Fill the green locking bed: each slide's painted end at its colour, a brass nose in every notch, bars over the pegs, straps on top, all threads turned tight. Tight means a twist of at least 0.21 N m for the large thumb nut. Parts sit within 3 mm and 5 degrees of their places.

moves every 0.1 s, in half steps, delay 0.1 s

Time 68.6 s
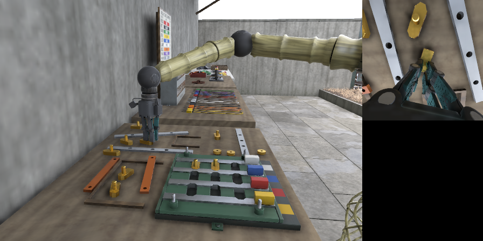C515 R471575500501600500551500586011e569486562

R524414456498478500500
R538434427498456500500
R549462408496438502500
R552484401496428502500
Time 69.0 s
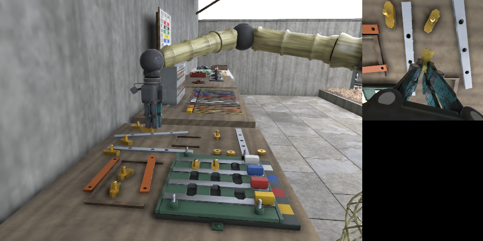C515 R476561491500600499534501594011e570480562

R552494405496424502500e491508487
R551500408494422502500
R547500412494422502500
R545498414494424504500
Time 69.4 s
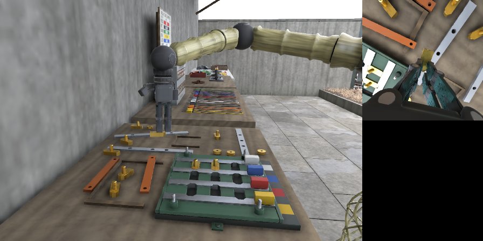C515 R487560470500600496478504598011e568481559

R547498414495424506500
R549498412495422506500
R549498410495424506500
R552502405495426506500
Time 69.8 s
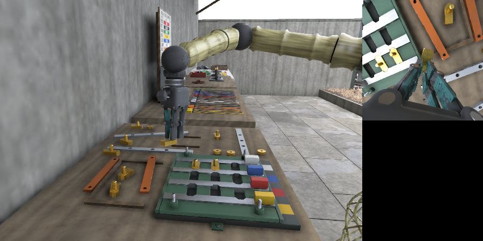C515 R497559451499600492428505569011e564481553

R552504403495428508500e478514458
R549516412495438508500e478522458
R540532428497454506500
R523540458498476502500
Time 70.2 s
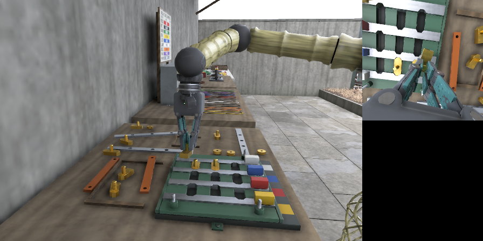C515 R508561431499599488403502523011e560484544

R509540483498492500500
R504524498
R500506500
R500498500
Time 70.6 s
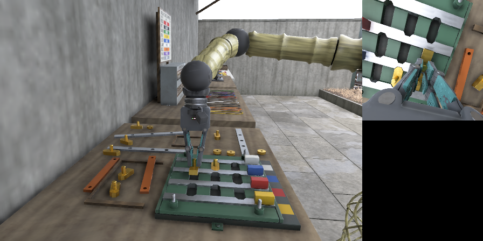C515 R511569425499599487401501511011e558488540

hold
hold
R500502500
R502506500500498502500
